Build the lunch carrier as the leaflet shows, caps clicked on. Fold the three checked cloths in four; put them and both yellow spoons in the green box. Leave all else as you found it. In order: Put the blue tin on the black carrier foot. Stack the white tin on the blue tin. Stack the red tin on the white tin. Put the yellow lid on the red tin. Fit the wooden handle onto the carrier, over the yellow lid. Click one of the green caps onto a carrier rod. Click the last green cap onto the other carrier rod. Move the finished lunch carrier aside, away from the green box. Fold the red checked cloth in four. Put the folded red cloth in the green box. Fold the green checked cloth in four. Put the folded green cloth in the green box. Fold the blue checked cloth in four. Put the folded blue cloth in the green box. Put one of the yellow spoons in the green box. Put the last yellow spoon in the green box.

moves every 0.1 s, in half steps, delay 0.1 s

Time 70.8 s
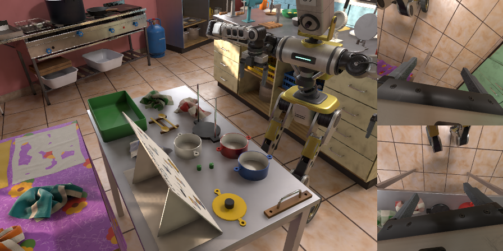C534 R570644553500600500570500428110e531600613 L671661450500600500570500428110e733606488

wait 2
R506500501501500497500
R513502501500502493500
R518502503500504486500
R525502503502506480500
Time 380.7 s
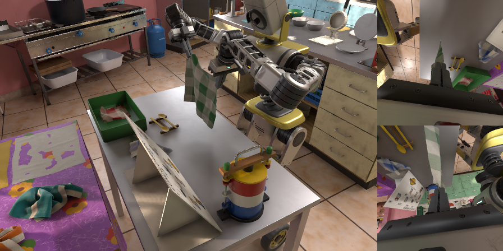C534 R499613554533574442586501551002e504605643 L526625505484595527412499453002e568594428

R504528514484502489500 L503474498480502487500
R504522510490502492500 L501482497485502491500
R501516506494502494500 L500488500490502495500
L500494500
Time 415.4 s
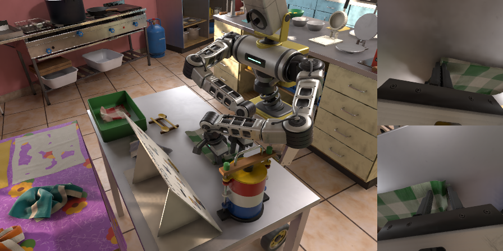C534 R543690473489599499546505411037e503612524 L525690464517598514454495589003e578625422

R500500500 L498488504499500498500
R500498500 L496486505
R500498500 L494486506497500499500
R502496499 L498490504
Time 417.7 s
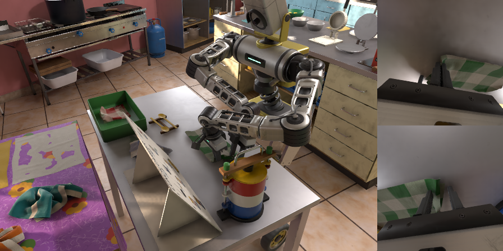C534 R542690469481598496545505411037e506611521 L524686465518598513454497589003e577623423

R499504498
R498502501500500500494
hold
R498500504500500500494
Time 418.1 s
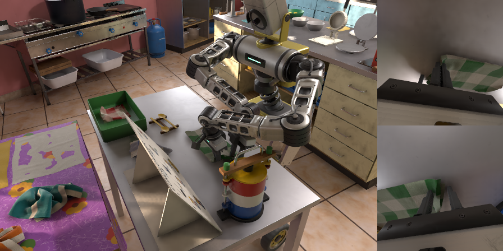C534 R541690469481598496545505411031e506611521 L524686465517598513454497589003e577623423

R496502505
R496502505500500500493
R496502505
R496504505500500500495
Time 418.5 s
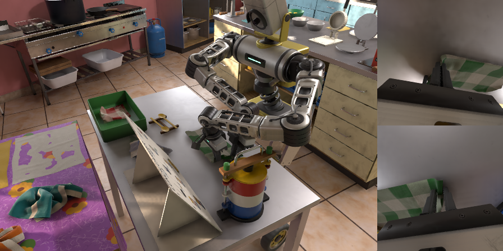C534 R541690470481598496545505411018e505611522 L524686465517598513454497589003e577623423

R496504505
R496504505500500500496
R499504506
R499504506500500500495
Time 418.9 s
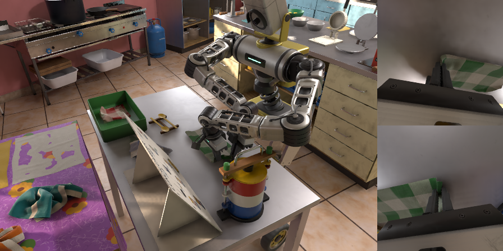C534 R540690471481598496545505411010e504611522 L524686465517598513454497589003e577623423

R497504507500500500495
hold
hold
hold
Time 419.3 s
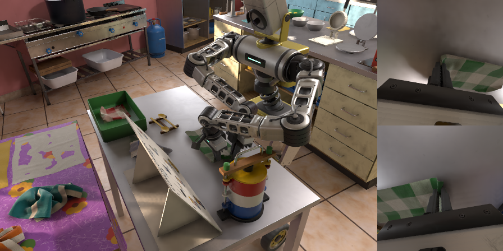C534 R540690472481598495545505411007e504610523 L524686465517598513454497589003e577623423

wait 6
R498500504
R497494507 L498498501
R498488508 L498496504500502500500
R496480509497500499500 L498492504
R496476512 L495488508
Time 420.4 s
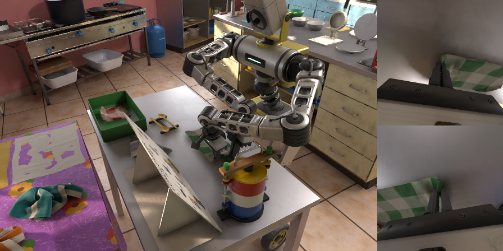C534 R540689473481598496545505411007e503609524 L524686466518598513454497589003e576623423

R494476513497500499500 L493484511497500499500
R492478514496500498500 L492484514496500498500
R491478515 L493484516496500498500
R494482513499500498500 L493486511
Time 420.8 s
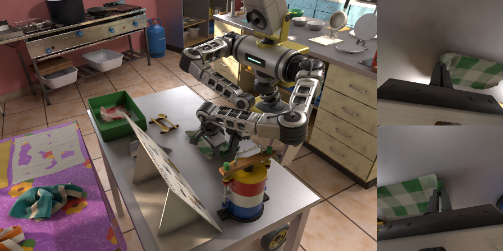C534 R538684476482598493546502411007e499606527 L522683468518598511455498589003e574622424

R496488509 L495490508497500499500
R498494504
hold
L500500500
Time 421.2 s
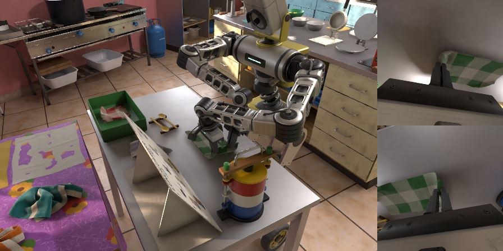C534 R537681478483598492546501411007e497604529 L521681470519598509455500589003e571621425

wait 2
R498494504 L499494506
R495486510 L495488510
R489478521 L489478521
R486472527497500499500 L486470527
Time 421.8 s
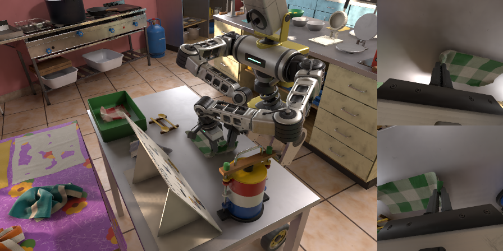C534 R537679479483598492546501411007e496603530 L521679471519598509455500589003e571620426

R483466529 L483466529
R483464529 L483466529
R484468531 L484468531
R484472531499502498500 L484470531
